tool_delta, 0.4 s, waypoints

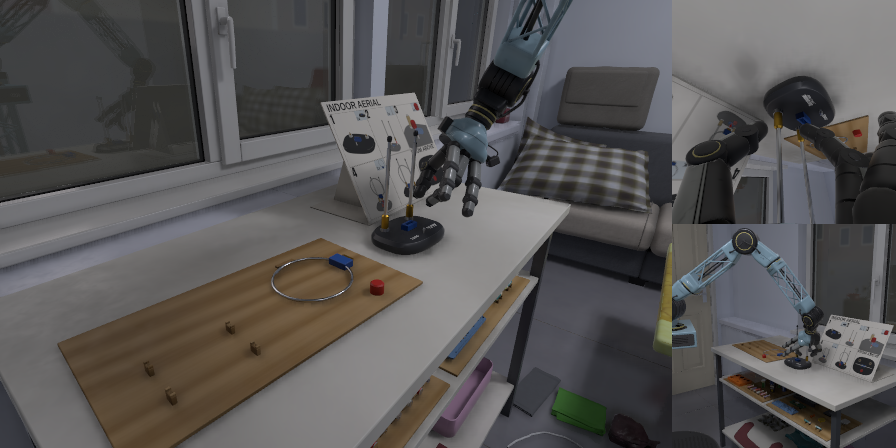R 202 265 825, -54 82 -17, 19 -8 -98, 42, tips 0 -34 176, 30 121 160, 0 32 178, -30 121 160. Camera 352, 0 38 92, 100 0 0

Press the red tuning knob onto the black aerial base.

R497558447490517449501t500500500i500503497m500501500r500504497
